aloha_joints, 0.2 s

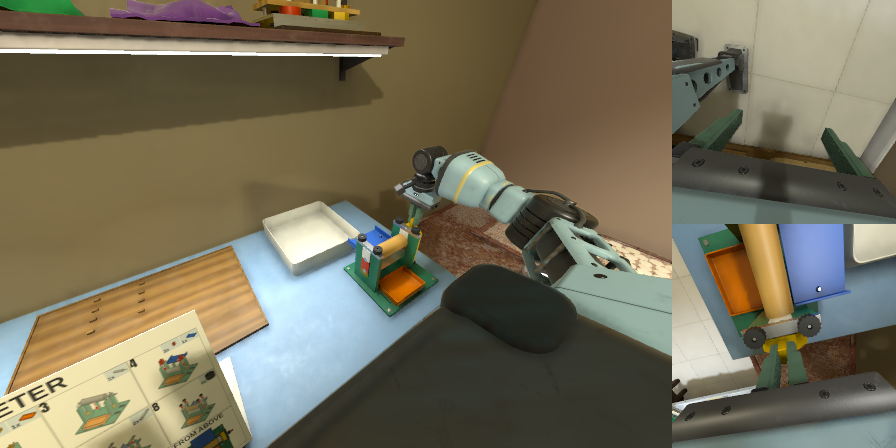R joints 74 69 -55 67 77 -94 -95, 457 -610 1015, 2 -1 -100, 100 0 2, 10. L joints -5 15 -28 35 -158 16 -171, 14 323 417, -1 -1 -100, 2 100 -1, 110. Torso joints 507. Base. Camera 99 -49 1447, 67 -46 -59, -57 -82 0
[-0.080, 0.263, -0.497, 0.614, -2.749, 0.287, -2.988, 1.00, 1.288, 1.196, -0.964, 1.169, 1.346, -1.648, -1.658, 0.09, 0.507, 0.000, 0.000, 0.000]

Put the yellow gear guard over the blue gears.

[-0.082, 0.264, -0.493, 0.620, -2.756, 0.291, -2.984, 1.00, 1.285, 1.191, -0.967, 1.164, 1.344, -1.645, -1.660, 0.00, 0.507, 0.000, 0.000, 0.000]
